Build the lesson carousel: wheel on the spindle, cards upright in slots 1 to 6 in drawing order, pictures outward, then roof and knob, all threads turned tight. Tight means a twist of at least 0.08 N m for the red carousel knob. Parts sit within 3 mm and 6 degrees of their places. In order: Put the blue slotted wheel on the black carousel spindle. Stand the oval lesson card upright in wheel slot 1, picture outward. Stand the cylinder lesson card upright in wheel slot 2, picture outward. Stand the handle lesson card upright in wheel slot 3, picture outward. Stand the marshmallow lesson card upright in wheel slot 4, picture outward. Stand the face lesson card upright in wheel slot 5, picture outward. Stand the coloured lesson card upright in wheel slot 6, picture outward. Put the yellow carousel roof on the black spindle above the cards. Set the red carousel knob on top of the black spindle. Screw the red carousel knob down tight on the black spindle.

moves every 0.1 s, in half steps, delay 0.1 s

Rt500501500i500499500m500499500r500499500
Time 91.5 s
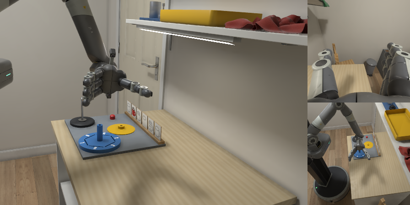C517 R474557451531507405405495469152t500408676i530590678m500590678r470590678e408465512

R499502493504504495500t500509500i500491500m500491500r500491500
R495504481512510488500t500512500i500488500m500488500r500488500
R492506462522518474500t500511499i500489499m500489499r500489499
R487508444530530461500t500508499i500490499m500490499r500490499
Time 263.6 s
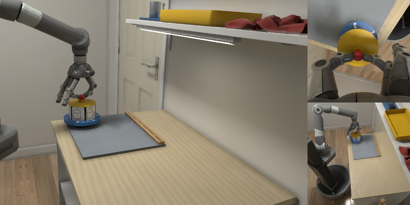C517 R416601577500600500430500429021t500474658i530601674m500519660r470599675e338500526

Ri500496502r500498501
hold
hold
Rt500506498m500492497
Rt500501500i500501499m500498500
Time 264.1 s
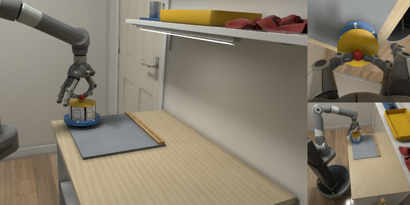C517 R416601577500600500431500428024t500473658i530598675m500520660r470597676e338500526

Rt500499500i500502499m500501500
R501500498t500497500m500502500
Rt500496499m500503499
Rt500495500i500505498m500507499r500505497
Ri500514491m500507500r500515491
Rt500499500i500516490m500505501r500520487
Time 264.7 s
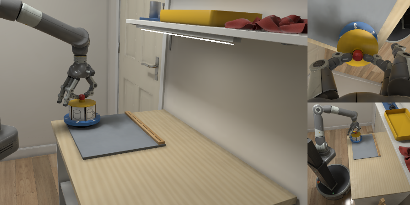C517 R416601577500600500430500428034t500469658i530605672m500526659r470602673e338500526

Rt500501500i500517488
Rt500502500i500512490r500514490
Ri500508493r500509493
Rr500506495
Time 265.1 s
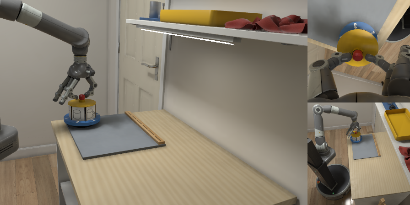C517 R416601577500600500430500428035t500470658i530621660m500528660r470622660e338500525

hold
hold
R500478500i500501499r500501499
R496458500502496501500t500496500m500504500
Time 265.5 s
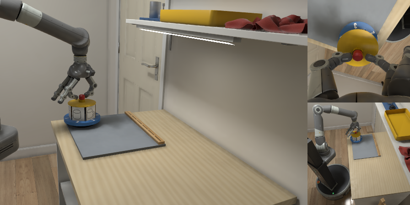C517 R416599577500600500430500428035t500470658i530624658m500528660r470624658e338499525

R477456499507476499500t500491504m500512508
R460466498511456494500t500486514m500515516
R454476496512452492500t500481517m500519516
R460484498512456492500
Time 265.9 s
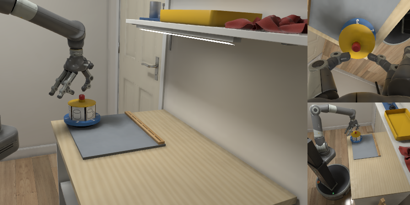C517 R410592577503600507449507415059t500460666i530624657m500542672r470624657e337491509

R461488499512458492500
R464488498509462493500e531472417
R470490498507470494500e541478430
R478494500505478493500t500500499e528486449
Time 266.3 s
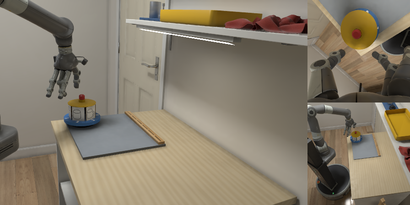C517 R401589577505598517480518404080t500447676i530624657m500551678r470624657e343484491

R480496500504480495500e507492468
R478496500504480495500e487498479
R481494498505480493500e471500486
R479494498505480493500e463502489
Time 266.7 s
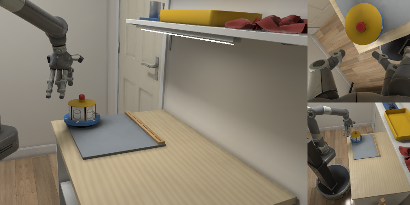C517 R396588577507597522497522403081t500447676i530624657m500551678r470624657e341484485

R477492499505478493500e456506492
R466490499507464488500e426514490
R451486499512450481500e399522481
R449484498512452481500e407526478
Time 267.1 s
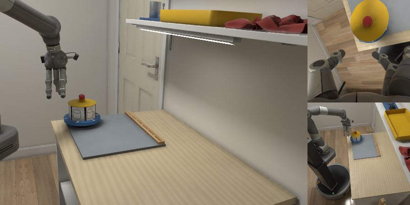C517 R390586577509595528521526406081t500447676i530624657m500551678r470624657e325487483

R464488498508462486500e436522482
R481496498504478491500e465512490
R494498499502492496500e489504495
hold
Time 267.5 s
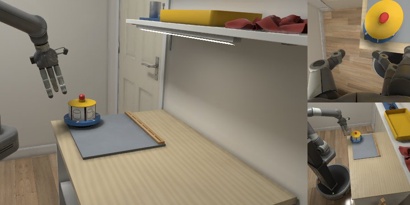C517 R383584577511593536545528415081t500447676i530624657m500551678r470624657e315490480

hold
hold
hold
hold
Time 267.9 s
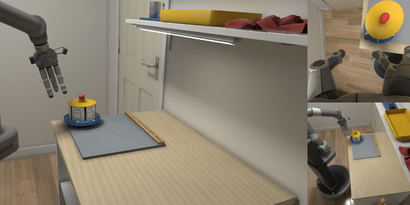C517 R383584577510593536545528415081t500447676i530624657m500551678r470624657e315490480

hold
hold
hold
hold
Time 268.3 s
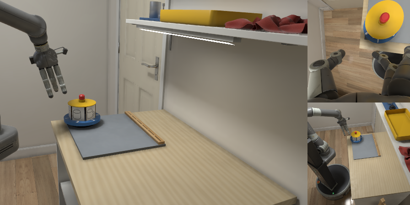C517 R383584577510593536545528415081t500447676i530624657m500551678r470624657e315490480

hold
hold
hold
hold
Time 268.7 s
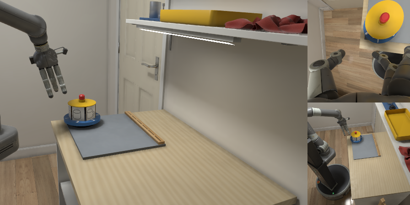C517 R383584577510593536545528415081t500447676i530624657m500551678r470624657e315490480

done
